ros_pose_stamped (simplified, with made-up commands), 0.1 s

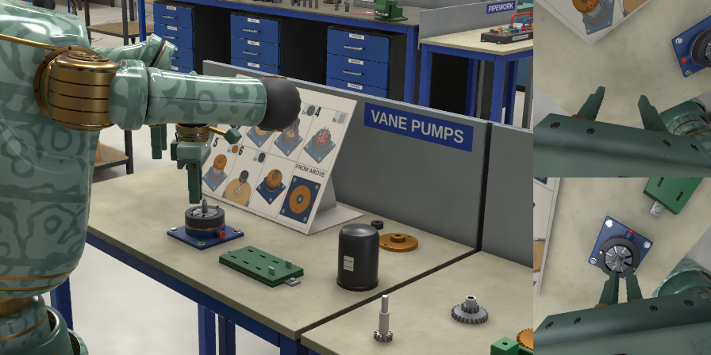R 414 15 87, 0 0 -100, -61 -80 0, 13. L 428 221 131, 0 0 -100, -55 -84 0, 60. Base. Camera -284 -1441 659, 48 82 -31, 86 -51 0
right_pose: {position: {x: 0.4140, y: 0.0151, z: 0.0871}, orientation: {x: -0.948, y: 0.320, z: -0.002, w: 0.000}}
right_gripper: {position: 0.0134}
left_pose: {position: {x: 0.4279, y: 0.2213, z: 0.1308}, orientation: {x: 0.958, y: -0.286, z: 0.000, w: 0.002}}
left_gripper: {position: 0.0597}
base: {forward: 0.0000, left: 0.0000, turn_left: 0.000}

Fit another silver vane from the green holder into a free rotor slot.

right_pose: {position: {x: 0.4158, y: -0.0100, z: 0.1195}, orientation: {x: -0.930, y: 0.369, z: -0.002, w: 0.000}}
right_gripper: {position: 0.0194}
left_pose: {position: {x: 0.4279, y: 0.2210, z: 0.1310}, orientation: {x: 0.958, y: -0.286, z: 0.000, w: 0.002}}
base: {forward: 0.0000, left: -0.0001, turn_left: 0.000}
